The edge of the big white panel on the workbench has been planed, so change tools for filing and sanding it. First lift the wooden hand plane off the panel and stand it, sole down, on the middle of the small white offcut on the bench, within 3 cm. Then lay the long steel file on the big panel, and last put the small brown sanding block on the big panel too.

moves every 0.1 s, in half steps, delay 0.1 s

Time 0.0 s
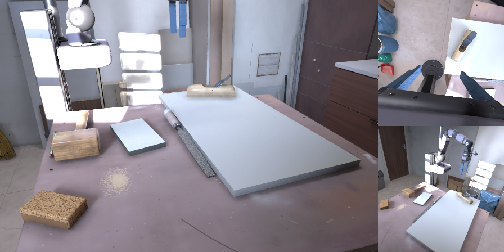C525 R489538548500600500532500405128e414449549

hold
R507506496500502500500
R521518489500506500497
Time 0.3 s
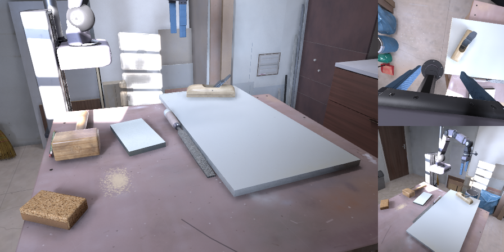C525 R489538548500600500532500405128e414449549

R539532479500508500500
R554544469500512500497
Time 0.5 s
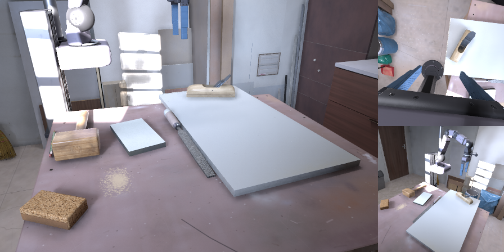C525 R492540547500600500529500404125e416450548

R564552461500514500500
R568556460500516500500
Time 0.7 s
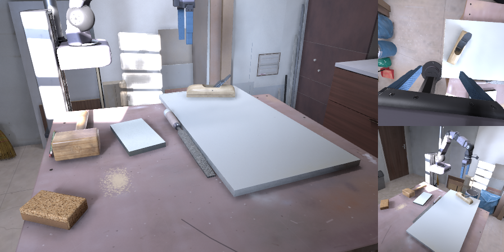C525 R498545543500600500525500403122e423453547

R569556461500518500500
R569558461499518499495
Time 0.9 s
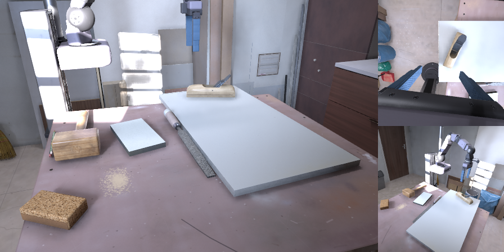C525 R505551539499600500519500402122e431457545

R569560461500516497500
R565562463500516497500
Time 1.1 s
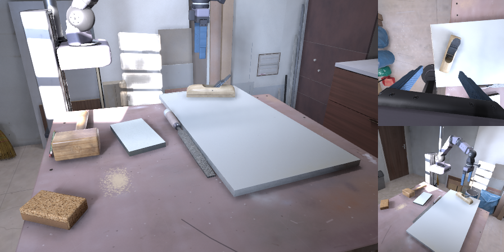C525 R513558534499600500512500401117e439463544

R556568467499516499500
R542576476499516499500
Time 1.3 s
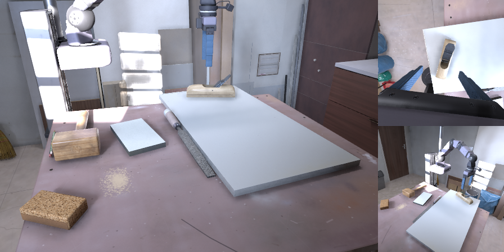C525 R519565530499600500506501400117e446470541

R528572485499514499500
R514560494500510497500
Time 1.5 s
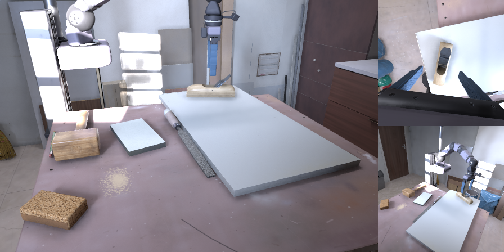C525 R523573528499600500500500400117e451477540

R504538498500506497500
R500516500
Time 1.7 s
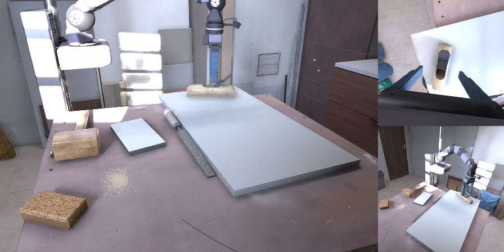C525 R524579528500600500497500400117e454481539

hold
hold
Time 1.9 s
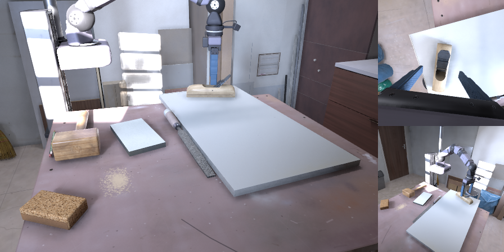C525 R524580528500600500496500400117e454481539

R500514500
R499534499
R499552499
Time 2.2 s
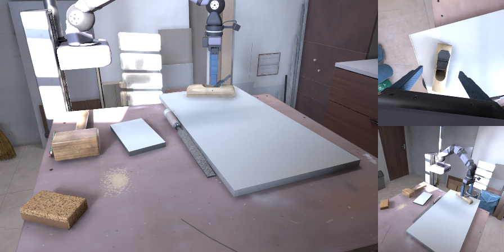C525 R524581528500600500496500400117e454482539

R499558499
R497550500
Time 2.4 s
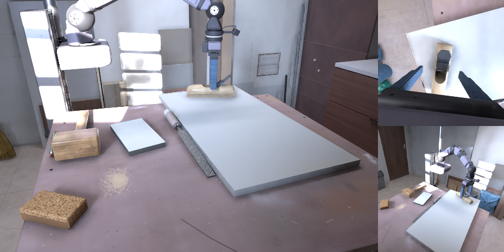C525 R524586527500600500496500400117e456484539

R499536499500498500500
R499518499
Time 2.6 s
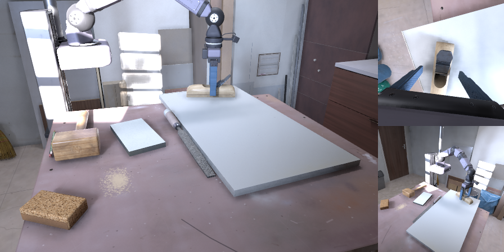C525 R524592527500600500496500400117e457486538

hold
hold
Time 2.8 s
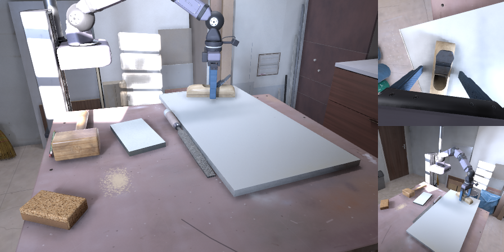C525 R524594527500600500497500400117e457488538

R500498500500500500460
R500500500500500500460
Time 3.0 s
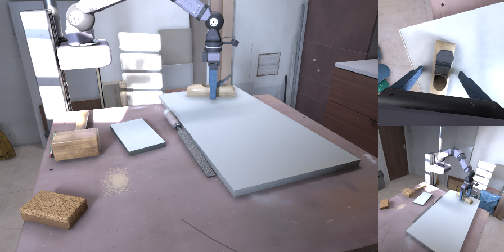C525 R524594527500600500497500400117e457488538

R500500500500500500460
R500500500500500500460
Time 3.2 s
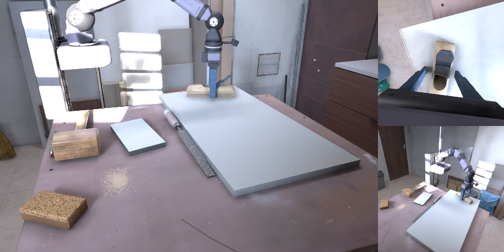C525 R524594527500600500497500400077e457488538

hold
hold
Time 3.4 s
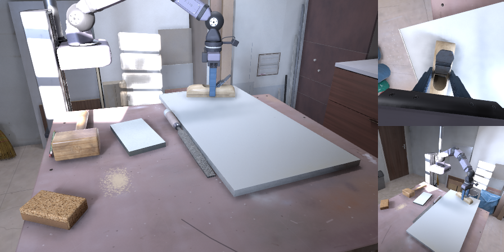C525 R524594527500600500497500400052e457488538

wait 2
R500480500
R497460494500502500500
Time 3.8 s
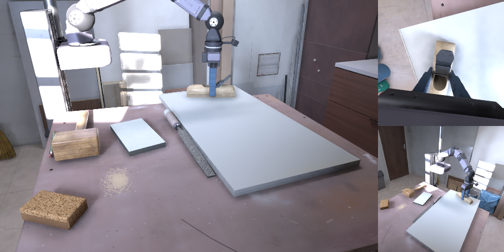C525 R524594527500600500497500400052e457488538

R484448474500508500500
R463450449500516500500
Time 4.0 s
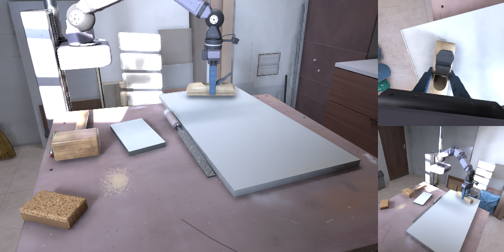C525 R524591527500600500497500400052e456485538

R447468428500522500500
R439488418500526500500
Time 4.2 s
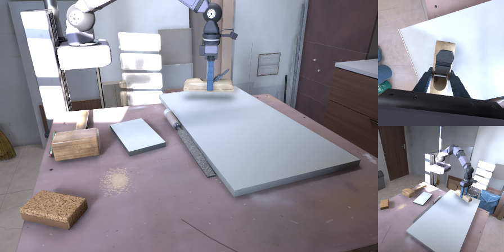C525 R520586522500600500491500400052e453481536

R438500417500528500500
R439498416500530500500
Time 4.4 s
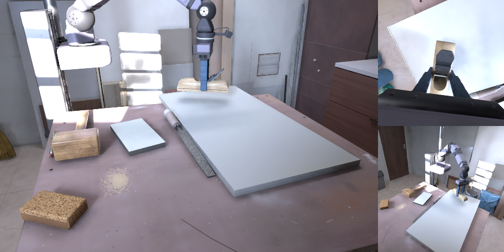C525 R514585513500600500482500402052e449477532

R438498417499530501500
R438498417499528501500
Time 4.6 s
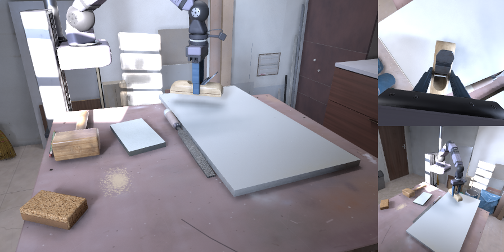C525 R507585504500600501471501404052e446474527

R438498417499528501500
R438498417500528500500
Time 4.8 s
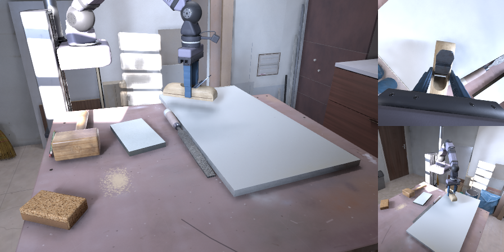C525 R500585495500600500461500408052e443473523

R438498414500528500500
R438498414500528500500
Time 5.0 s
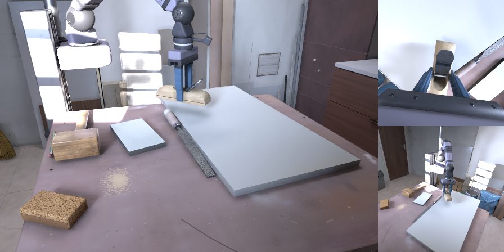C525 R494585486500600500451500413052e440472519

R438500417499530501500
R438500417499530501500
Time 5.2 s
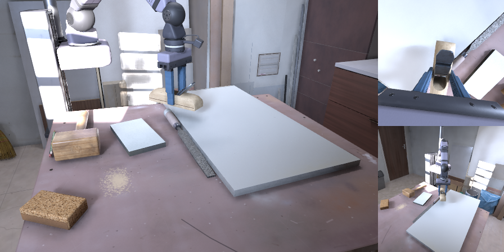C525 R487585477500600501442501418052e436472515

R439498416499528501500
R439498416499528499500
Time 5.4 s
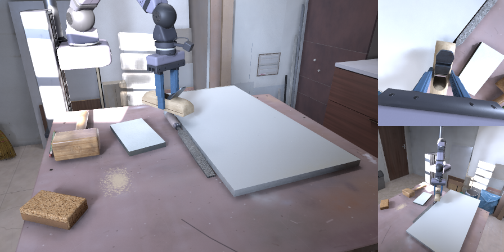C525 R480586468500600501433500425052e434472510

R438500417499528499500
R439500418499528501500
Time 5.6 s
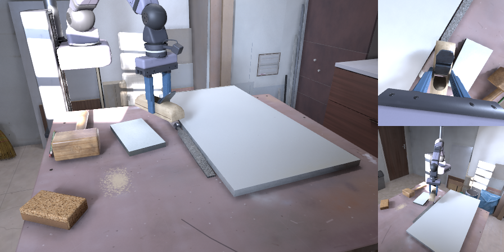C525 R474586458500600501426500433052e431473506

R444504423499526501500
R450512431499524501500
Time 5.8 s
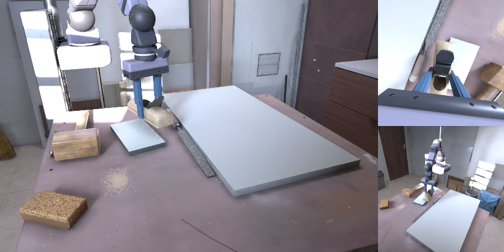C525 R467586450500600501419500441052e428476501

R467522456500514500500
R487528482
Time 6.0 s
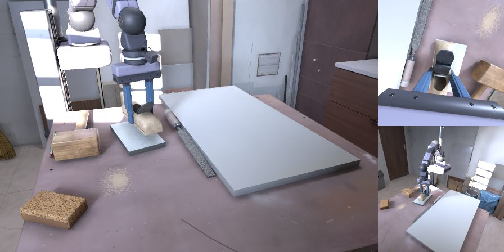C525 R462587442500600501414500449052e426479497

R499520499
hold
